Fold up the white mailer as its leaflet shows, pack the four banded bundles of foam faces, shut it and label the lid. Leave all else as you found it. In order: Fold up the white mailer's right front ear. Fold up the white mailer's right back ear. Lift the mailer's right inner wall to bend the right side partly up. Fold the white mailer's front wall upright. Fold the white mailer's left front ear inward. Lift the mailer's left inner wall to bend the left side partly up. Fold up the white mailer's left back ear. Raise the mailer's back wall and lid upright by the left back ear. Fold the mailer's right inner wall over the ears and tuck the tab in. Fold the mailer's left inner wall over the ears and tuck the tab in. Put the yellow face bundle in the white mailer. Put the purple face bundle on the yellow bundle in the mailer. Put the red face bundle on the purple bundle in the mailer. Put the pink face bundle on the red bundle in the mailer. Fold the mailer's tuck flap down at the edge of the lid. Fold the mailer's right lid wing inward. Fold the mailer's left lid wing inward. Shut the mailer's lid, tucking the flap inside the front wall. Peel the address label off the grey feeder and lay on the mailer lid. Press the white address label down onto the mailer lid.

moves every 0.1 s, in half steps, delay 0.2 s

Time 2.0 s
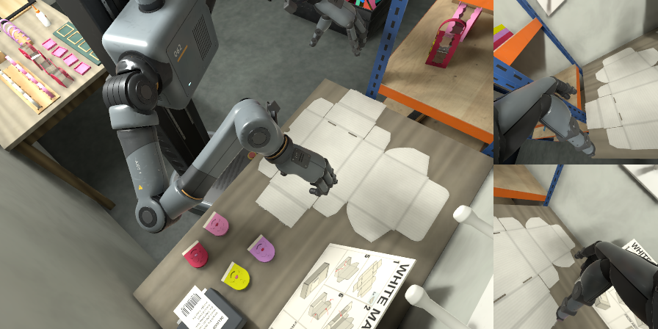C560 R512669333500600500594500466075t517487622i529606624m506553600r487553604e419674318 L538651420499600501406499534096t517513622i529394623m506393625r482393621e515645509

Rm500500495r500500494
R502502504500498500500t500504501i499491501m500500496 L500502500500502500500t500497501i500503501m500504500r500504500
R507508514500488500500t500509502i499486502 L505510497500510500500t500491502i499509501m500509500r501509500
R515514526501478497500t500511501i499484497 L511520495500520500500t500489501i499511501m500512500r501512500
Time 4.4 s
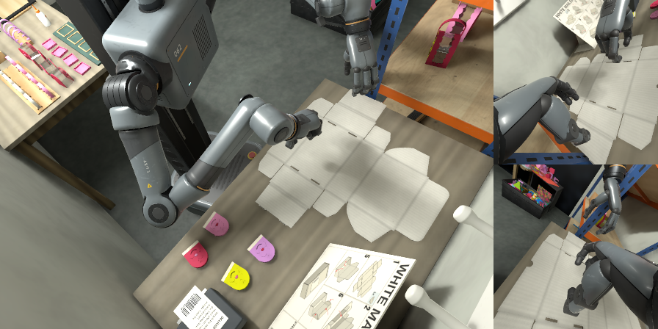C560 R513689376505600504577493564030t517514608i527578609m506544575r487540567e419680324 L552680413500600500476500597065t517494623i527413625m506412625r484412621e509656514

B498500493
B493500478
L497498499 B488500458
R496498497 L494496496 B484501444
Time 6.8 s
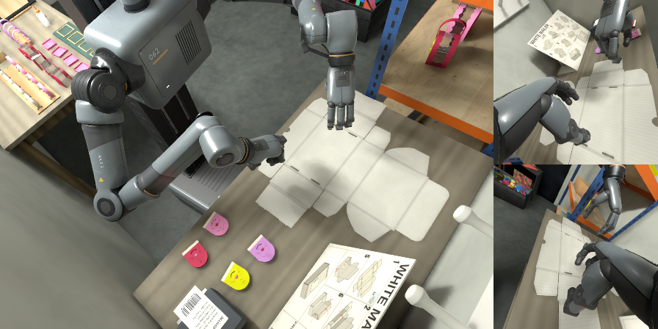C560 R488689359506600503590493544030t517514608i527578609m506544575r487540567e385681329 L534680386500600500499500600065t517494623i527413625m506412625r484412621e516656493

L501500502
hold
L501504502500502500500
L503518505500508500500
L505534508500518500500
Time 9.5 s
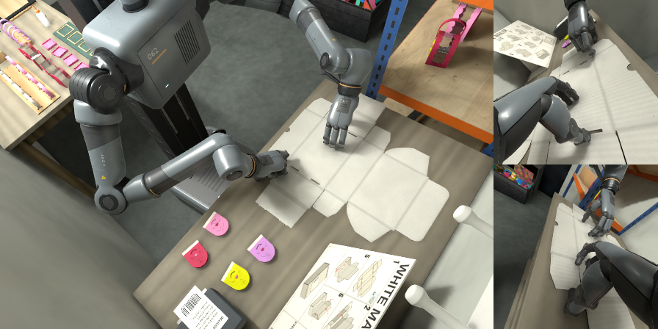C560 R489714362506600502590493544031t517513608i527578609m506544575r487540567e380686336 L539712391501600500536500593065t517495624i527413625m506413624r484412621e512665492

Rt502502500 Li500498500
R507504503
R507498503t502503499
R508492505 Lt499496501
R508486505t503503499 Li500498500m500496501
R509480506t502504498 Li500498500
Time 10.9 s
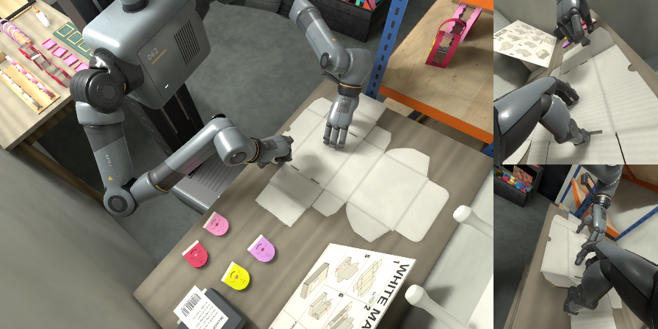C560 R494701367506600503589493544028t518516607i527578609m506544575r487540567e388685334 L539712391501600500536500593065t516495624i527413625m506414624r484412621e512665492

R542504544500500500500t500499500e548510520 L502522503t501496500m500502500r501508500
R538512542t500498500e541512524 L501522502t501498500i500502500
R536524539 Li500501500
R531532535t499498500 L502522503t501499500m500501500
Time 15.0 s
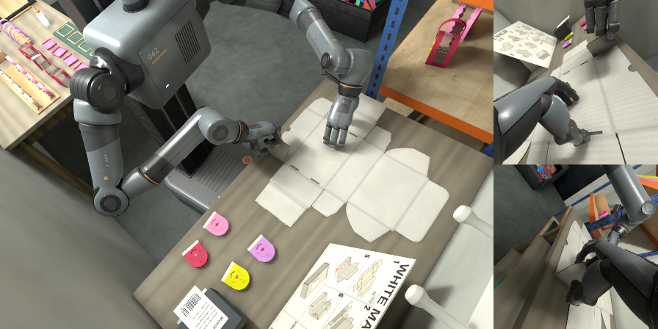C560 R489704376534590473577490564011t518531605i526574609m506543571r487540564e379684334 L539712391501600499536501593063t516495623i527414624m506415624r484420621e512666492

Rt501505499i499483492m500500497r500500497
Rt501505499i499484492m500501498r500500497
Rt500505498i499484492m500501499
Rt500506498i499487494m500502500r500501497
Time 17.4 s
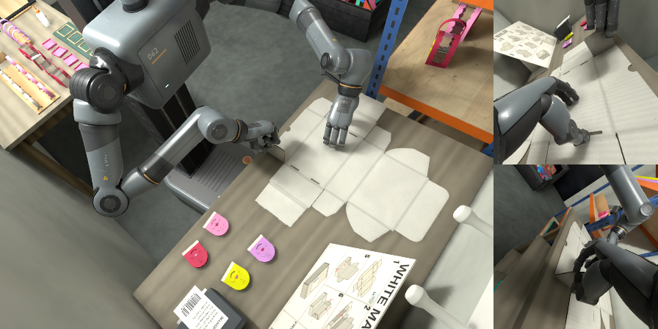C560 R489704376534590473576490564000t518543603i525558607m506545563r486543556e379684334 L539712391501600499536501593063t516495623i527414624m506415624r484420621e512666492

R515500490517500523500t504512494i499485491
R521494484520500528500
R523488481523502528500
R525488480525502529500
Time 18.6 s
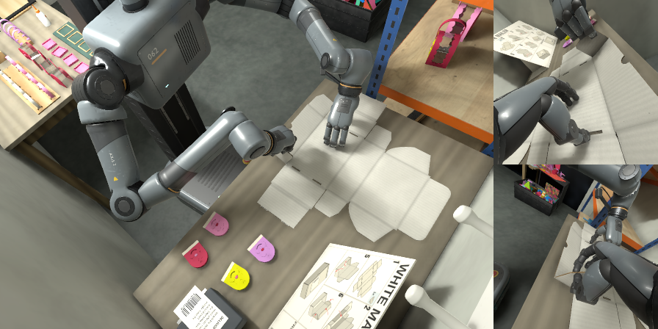C560 R494699372492599506577502563000t518542605i525557608m506545563r486543556e399677327 L539712391501600499536501593063t517494623i527414624m506415624r484420621e512666492

R523502483515502517500
R526504481512502516500
R525506480511500514500
R523508483510500512500
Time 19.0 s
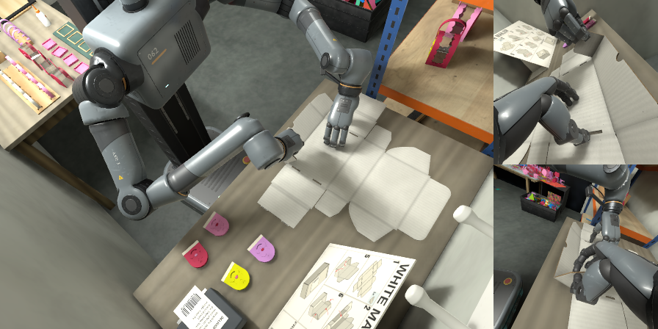C560 R497698370480597517577505563000t518542605i525557608m506545563r486543556e405676327 L539712391501600499536501593063t516494623i527414624m506415624r484420621e512666492

R518508487
R512506493503502505500
hold
hold
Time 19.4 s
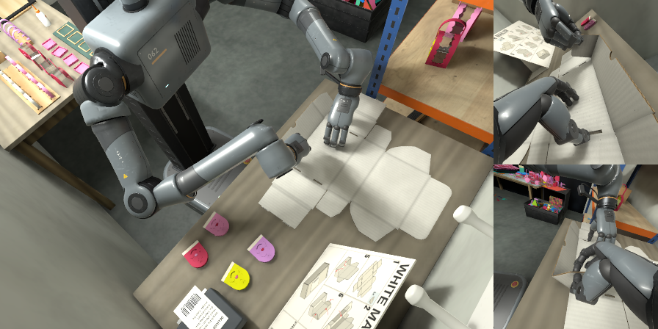C560 R500698367474594522577506564000t518542605i525557608m506545563r486543556e410674327 L539712391501600499536501593063t516494623i527414624m506416624r484420621e512666492

Rt503511494i499489493
Rt501504498i500496498
Rt500499500i500501500
R505508497t500498500
Rt500498500i500503500
Rt500497500i500503500
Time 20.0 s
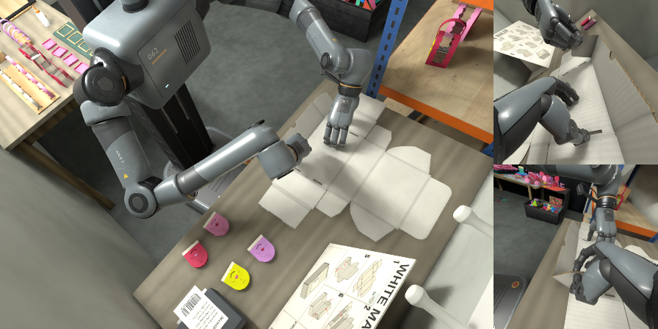C560 R500698367473594523577507564000t518541605i525557608m506545563r486543556e410674328 L539712391501600499536501593063t516494623i527414624m506416624r484420621e512666492

Rt500492501i501506500m500500502r500499502 L499522503
Rt499486502i501511501m500499505r500499505
Rt499481502i501515501m500498507r500498507
Rt499482502i501515502m500499508r500498506
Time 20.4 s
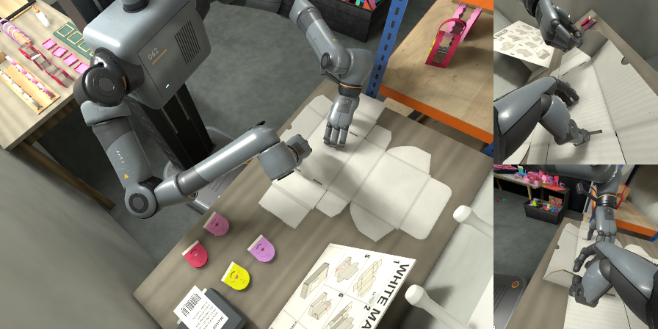C560 R500699367473594523577507563001t518536606i525562608m506545564r487542557e410674328 L539712391501600499536501593063t516494623i527414624m506416624r484420621e512666492

Ri501509500m500500506r500499505
Rt500494500r500500504
Rm500500502
Rm500500501
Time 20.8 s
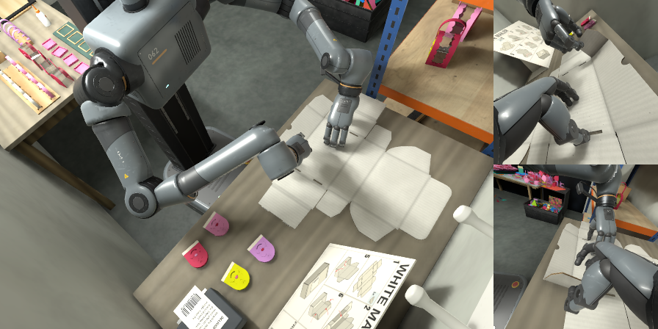C560 R500699367473594523577507564028t517516608i527578609m506543573r487540565e410674328 L539712391501600499536501593063t516494623i527414624m506416624r484420621e512666492

Rt500499500
hold
R505498497 L499518503
R511476491 L501496502
R519454481499502498500 L507476493
R532448461494506494500 L532470464i500499501m500497501r499492500
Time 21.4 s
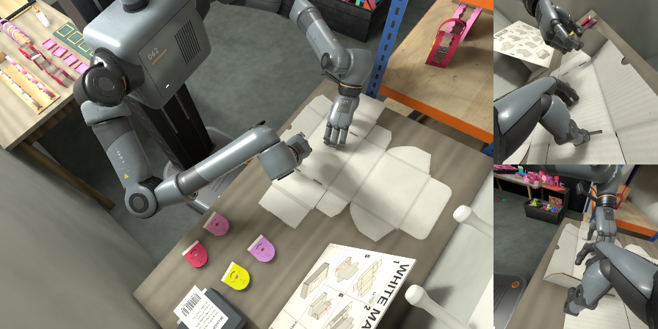C560 R500698367473594523577507564029t517515608i527578609m506544574r487540567e411674328 L539712391501600499536501593063t516494623i527414624m506416624r484420621e512666492

R542456438492512491500 L549484439i500498500
R548484418489520486500 L540512444m500497500
R549510408484524482500 L524530464
R549518408481526481500 L510534486
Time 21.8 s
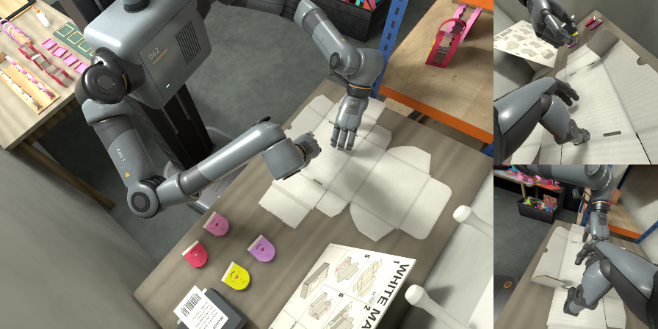C560 R507688359478595521580506560030t517515608i527578609m506544574r487540567e415669325 L545708385500600500536500593064t516494623i527413625m506414625r484414621e515664484

R550520410482526478500 L503526498
R550528410482526478500 L502524503
R550542414484524482500 L502524503t500499501m500499501
R541568437487518487500
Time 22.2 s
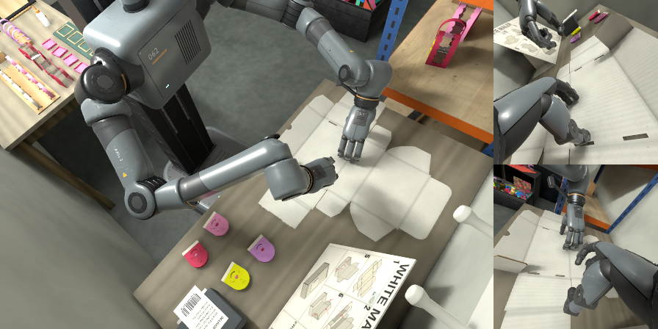C560 R517690342492599513589501546030t517515608i527578609m506544574r487540567e415667324 L548712380500600500536500593065t517495623i527413625m506413624r484412621e515664477

R526590462490512492500
R514590484494506494500
R508574497 Lm500498501
R504552500 Lt499498500
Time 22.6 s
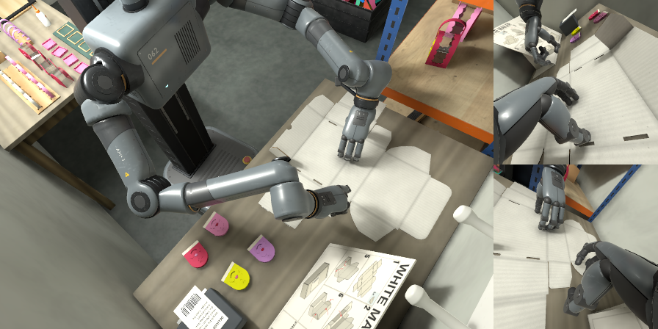C560 R526703325505600503595494531030t517515608i527578609m506544574r487540567e415670326 L548712379501600500536500593065t517495624i527413624m506413624r484412621e515664477

R506534501
R510518508 Lm500497501
R514508515
R518506517
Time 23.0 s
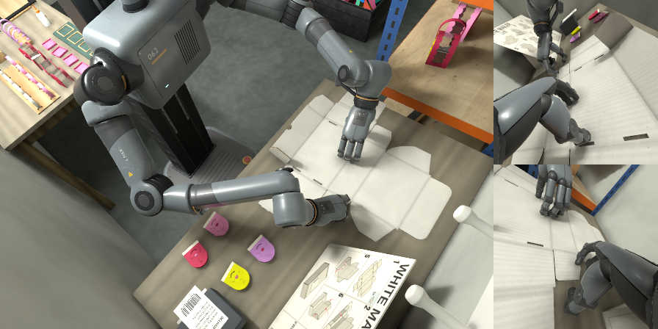C560 R527714325507600502595493531030t517515608i527578609m506544574r487540567e414674329 L548712379501600500536500593065t517495624i527413624m506413624r484412621e515664477

R517506515
R513506509 Lt499498500
Lm500497501
hold
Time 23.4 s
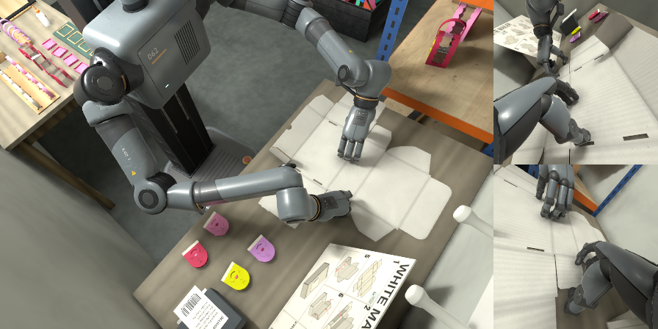C560 R530714328507600502595493531030t517514608i527578609m506544574r487540567e417674330 L548712380501600500536500593065t517495623i527413624m506413624r484412621e515664477

Lt499497500
Rt501501500 Lt499497501
R508508505 Lm500496502
R509508506
hold
R510508505t502502500
Lm500495501
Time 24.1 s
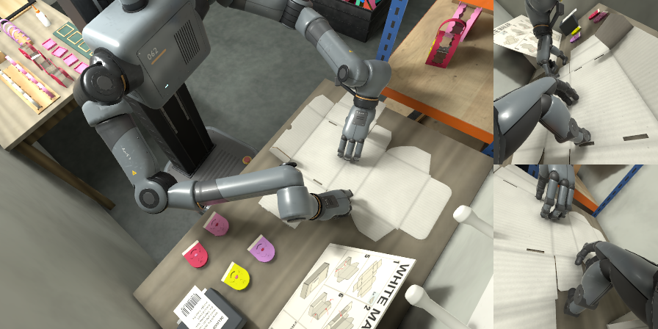C560 R530714329507600501595493531031t516514608i527578609m506544574r487540567e417674330 L548712380501600500536500593065t517495624i527413624m506413625r484412621e515664477

Lt498497500
R509506504t503502499
R515500498503496501500t503503499 L502524503
R522492493502494499500 L502522503m500494500
R519486497 Lt498497499
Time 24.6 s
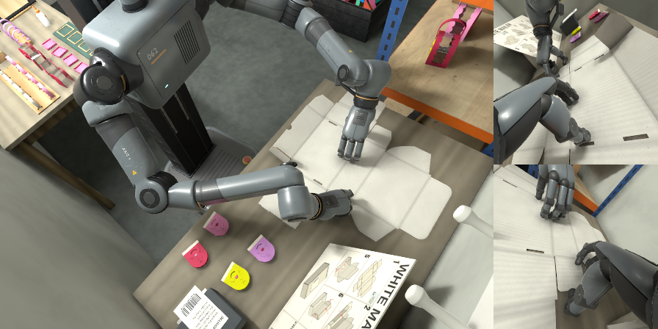C560 R530714328506600501595493531031t516513609i527578609m506544574r487540567e417674330 L548712380501600499536500593065t517494624i527413624m506413625r484412621e515664477

R513482501
R508478505 L498522501
R511474510 L498520501t499497500m500497501
R516468514
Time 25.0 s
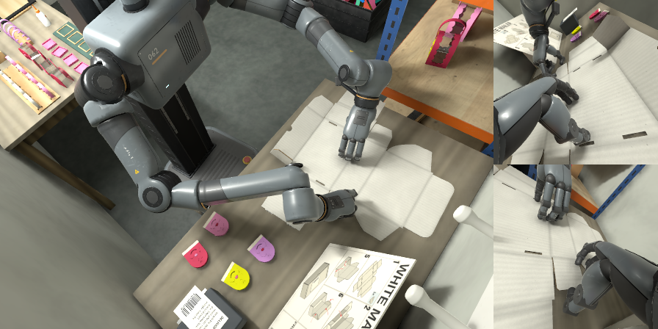C560 R532712327507600502594493534030t518514608i527578609m506544574r487540567e420671330 L549712380501600500536500593066t517494623i527412624m506411624r484412621e515664477

R520464521 Lm500497501
R528466530t501503498 Lm500498501
R532470536501500502500
R537476540 Lt499495501
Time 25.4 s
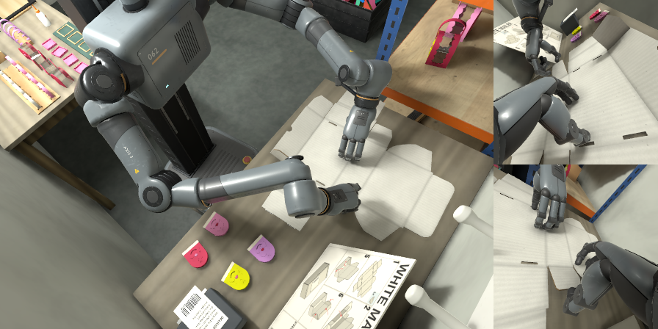C560 R534706329507600502594493533030t518514608i527578609m506544574r487540567e422670330 L548712380501600499536500593066t517495623i527413624m506411624r484412621e515664477

R538490542t500500499
R539502544
R539512544t499498500 Lm500499501
R534524540
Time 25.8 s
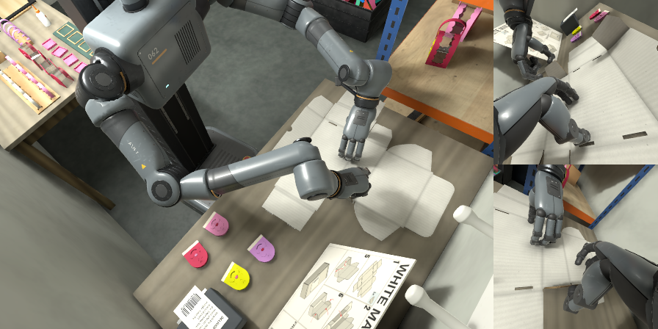C560 R541699338506600502594494533027t519517607i527578609m506544574r487540567e428667332 L548712380501600500536500593066t517494624i527413624m506411624r484412621e515664477

R532532536t499498500
R528540530t499498500 Lm500500501
R521546522t500498500
R514546515t500498500 Lt499495500
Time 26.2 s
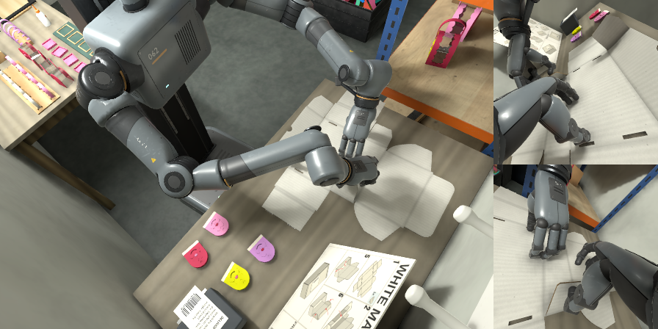C560 R548703347506600502594494533028t518516607i527578609m506544574r487540567e435667338 L548712380501600500536500593066t517494624i527413624m506411625r484412621e515664477

R509542506t500498500
R506526501 Lm500500501
R503508498
R501484497
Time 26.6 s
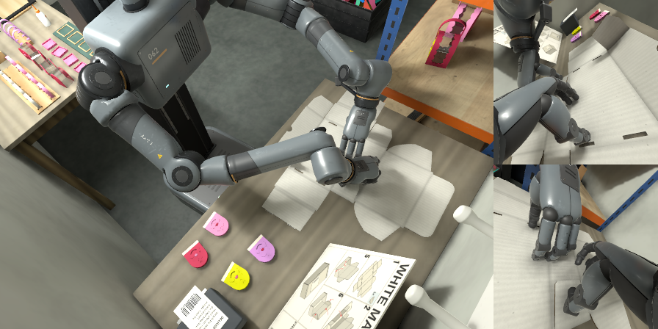C560 R551711351506600502594493533030t517515608i527578609m506544574r487540567e437669342 L548712380501600499536500593066t517495624i527413624m506411625r484412621e515664477

R499452494 Lm500501501
R494420490t500499500
R480410487 Lt499494500
R447436472t500501500
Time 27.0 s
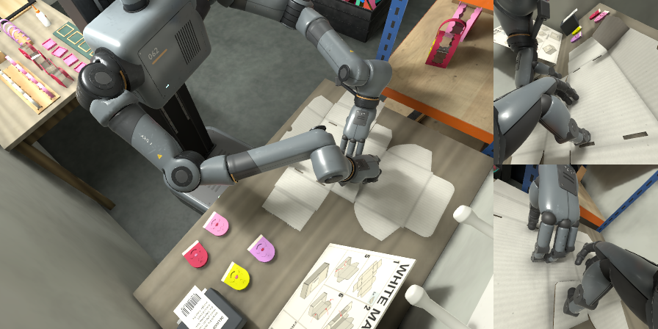C560 R550707350506600502594493533030t517514608i527578609m506544574r487540567e437668341 L548712379501600499536500593066t517495624i527413624m506412625r484412621e515664477

R418474459t500501500
R401492451
R398496451
R398498453 Lt499493499
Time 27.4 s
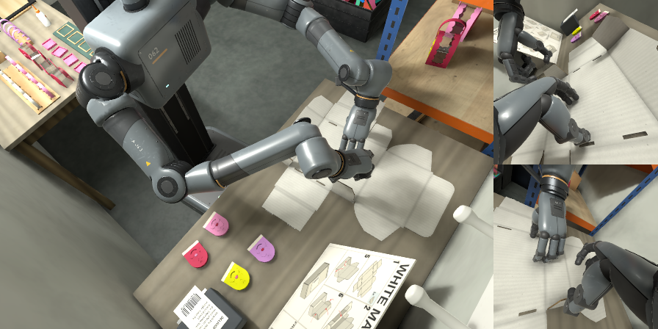C560 R542693347507600502594493533030t517514608i527578609m506544574r487540567e428668333 L548712380501600499536501593066t517495624i527413624m506412625r484412621e515664477

R400498454
R400498454 Lt500493500m500501500
R400500454
R401512456e401496484 L499520506
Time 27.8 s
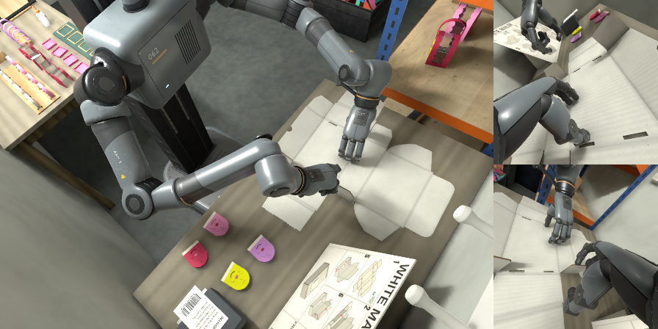C560 R518692335507600502594493533030t517515608i527578609m506544574r487540567e407672325 L548712379501600499536501593065t516494623i527413624m506412625r484412621e515664477

R411530459
R442564472
R476592489 Lm500502501
R496592498 Lt501496501
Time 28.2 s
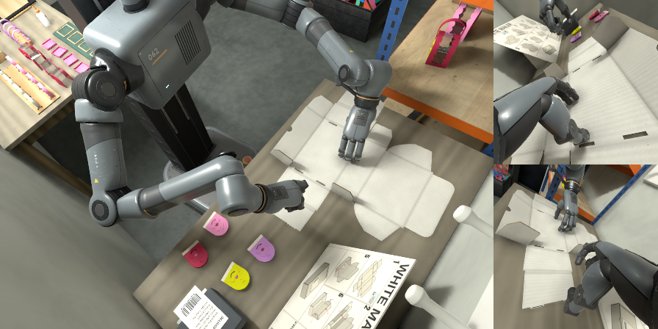C560 R499693327507600502594493533030t517515608i527578609m506544574r487540567e387672322 L548712380501600499536500593064t516493623i527413624m506412624r484412621e515665477

R501572502
R503548501
R504530502
R509516506 Lt502497500
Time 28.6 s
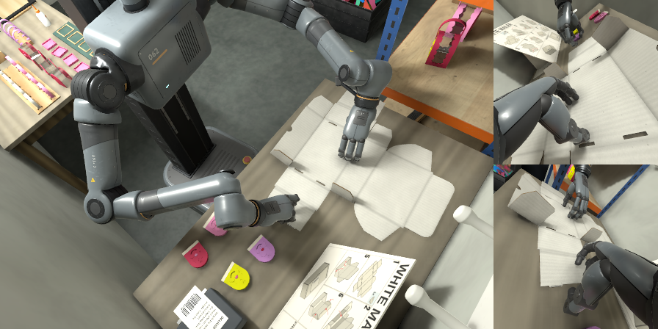C560 R493711325506600502594493533030t517515608i527578609m506544574r487540567e381677326 L548712380501600499536500593064t516493624i527413624m506412625r484412621e515664477

R513506513 Lm500502500
R515506517 Lt502498500
R515506517
R511506510 Lt502498501
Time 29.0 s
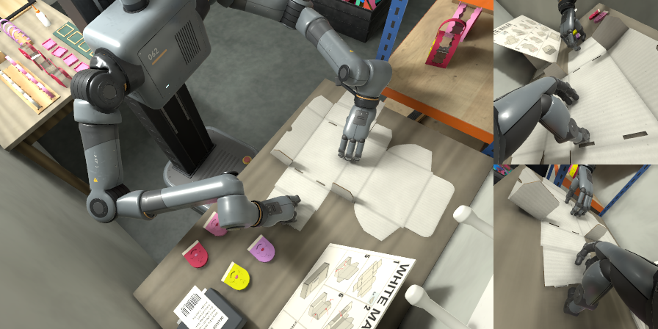C560 R495714327506600502594493533029t517515608i527578609m506544574r487540567e382678327 L548712380501600499536500593064t516493624i527413624m506412625r484412621e515664477

R507506507 Lm500502500
R506506506t502501500
Lt503498500
R508504505
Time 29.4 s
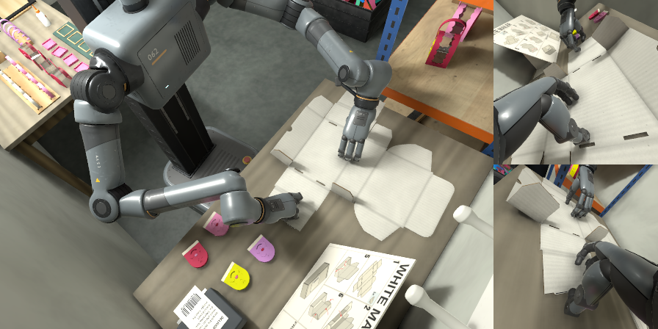C560 R496714328506600502594494533031t516514608i527578609m506544574r487540567e384679327 L548712379501600500536500593064t516493624i527413624m506413625r484412621e515664477

R515498498502496499500
R522490491502492499500t502502499
R521482492t502502499 Lm500501501
R513478499500498500500t502503499
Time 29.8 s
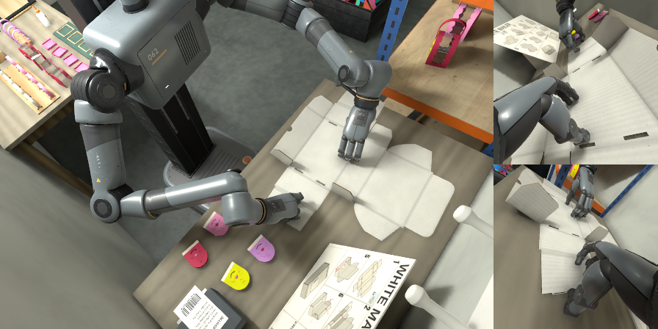C560 R497714327506600502593494535031t517513609i527578609m506544574r487540567e385678327 L548712379501600500537500593064t516494624i527413624m506413624r484412621e515664477

R509470506 Lt503498501
R506466506t499500500 Lm500500501
R506458506 L498522504
R510452508
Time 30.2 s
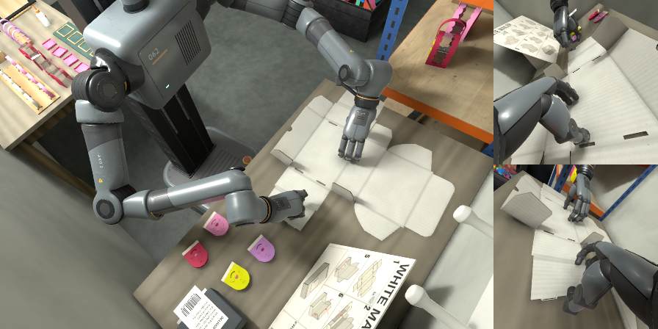C560 R500708328506600502592493537029t519516608i527578609m506544574r487540567e388677325 L548712380501600499537500593064t516493624i527413624m506413625r484412621e515664477

R517446515 L499522506t504499500
R520446521
R522446528
R525448532 Lt504499500m500499500
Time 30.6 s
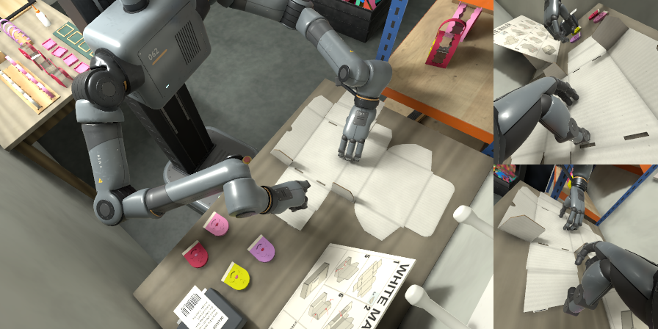C560 R502697330506600502593493537029t517515608i527578609m506544574r487540567e391674323 L548712379501600499537500593064t516494624i527413624m506413625r484412621e515664477

R530452536
R534456540
R537462543
R539468547 Lm500498500
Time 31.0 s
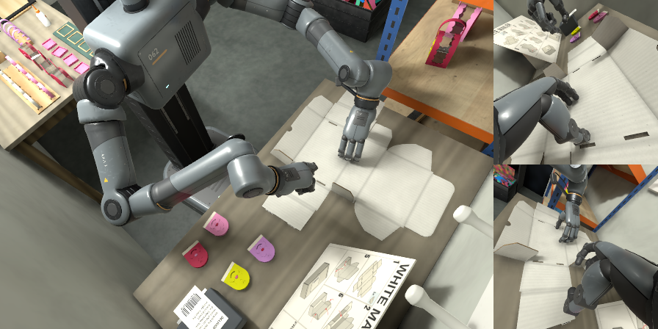C560 R506687336506600502593493537029t517515608i527578609m506544574r487540567e398671322 L548712379501600499537500593064t517494623i527413624m506413624r484412621e515664477

R539476547
R540482548 L499520506m500498501
R537488548 Lm500498501
R534494543
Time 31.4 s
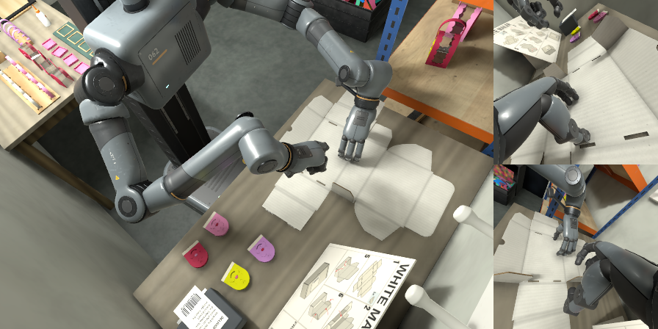C560 R514679348506600502593494537029t517515608i527578609m506544574r487540567e408669323 L548712379501600500537500593065t517494623i527412624m506413624r484412621e515664477

R521498527
R510496508 Lm500498501
R502486503501504497500
R498474508501510497500
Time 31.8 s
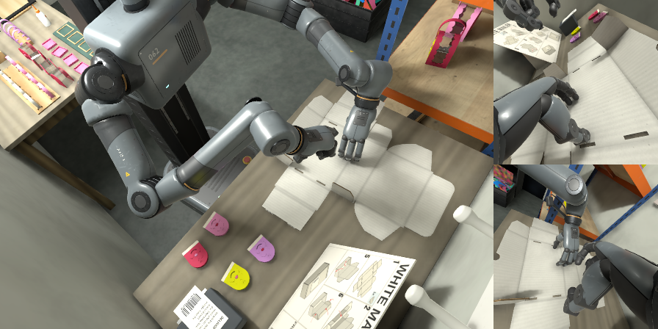C560 R519678355506600502593494537029t517515608i527578609m506544574r487540567e416668325 L548712379501600500537500593064t517494623i527412624m506413624r484412621e515664477

R488482515500518496500 Lm500497501
R479500520500526493500
R474512523499532491500
R476512522499532491500
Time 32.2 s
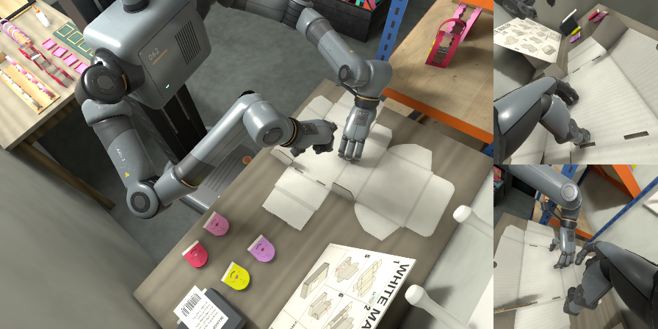C560 R518674358509600501596491528029t517515608i527578609m506544574r487540567e415668325 L548712379501600499537500593064t517494623i527412624m506413625r484412621e515664477

R476514522501532490500
R477514524501532490500
R474514523500532493500 Lm500497501
R477512524500532493500
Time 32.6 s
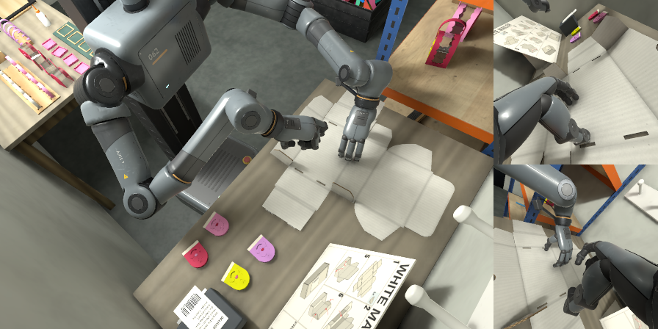C560 R512676362517599499598483504029t517515608i527578609m506544574r487540567e409675328 L548712379501600499537500593064t517494623i527412624m506413625r484412621e515664477

R477514524499532491500 Lt504500501
R476514522499530491500
R481512519499524494500
R486510516500520496500
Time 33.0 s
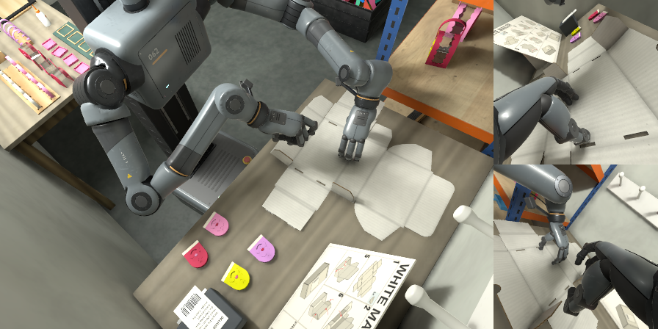C560 R506678367523597494595476481029t517515608i527578609m506544574r487540567e405681332 L548712379501600499537500593064t517494624i527412624m506413625r484412621e515664477

R492506510501514497500
R494504506501510497500 Lm500496500
hold
hold
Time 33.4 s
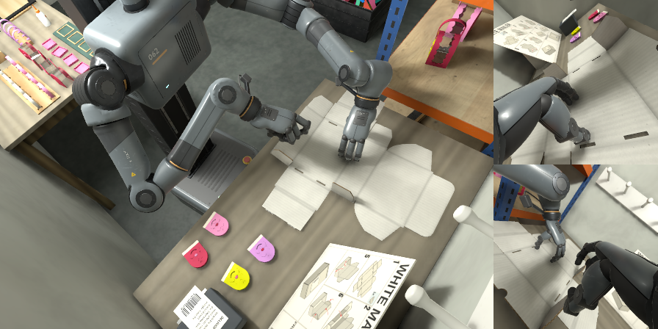C560 R503680370526596491591473468029t517515608i527578609m506544574r487540567e405685336 L548712379501600500537500593064t517493624i527412624m506413625r484412621e515664477

Lt504501500m500497501
hold
R503502501
hold
R501506487499494503500 Lt504501500m500498501
R499514465500486504500
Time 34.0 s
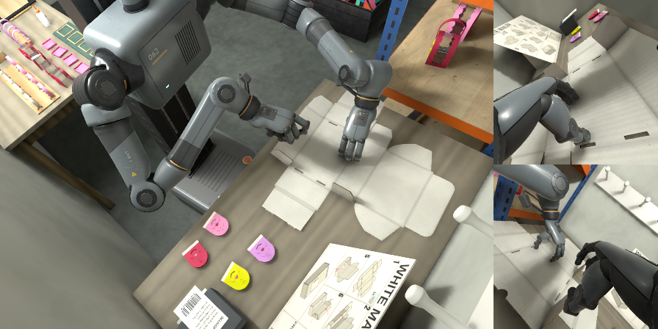C560 R503680371526596491590472467029t517515608i527578609m506544574r487540567e405685336 L548712379501600500537500593065t517494624i527412624m506412625r484412621e515664477

R495520444500476507500
R493526424501468509500
R492530415500464512500 Lt503501500
R491532414500462512500
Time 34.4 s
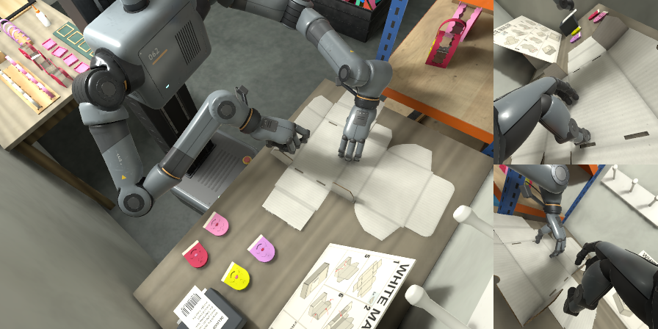C560 R502683362523597493595476479029t517515608i527578609m506544574r487540567e398683333 L548712379501600499537500593065t517494624i527412624m506412625r484412621e515664477

R491530414500462512500
R491530411502464511500 Lm500498500
R492532413502464511500
R492534415500462512500
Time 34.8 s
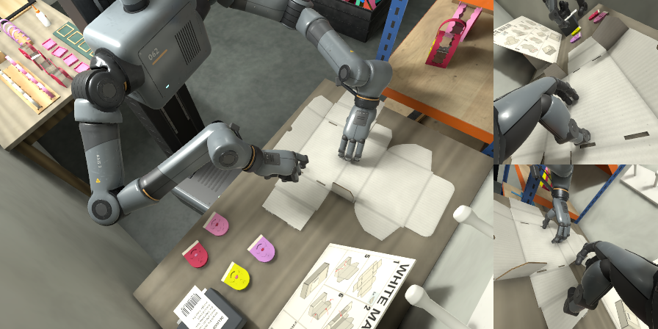C560 R500689344516599498599485507029t517515608i527578609m506544574r487540567e386675324 L548712379501600499537501593065t517494623i527412624m506412625r484412621e515665477

R494548426499466510500
R496572441500472507500 Lm500499501
R498586463501480506500
R502578485
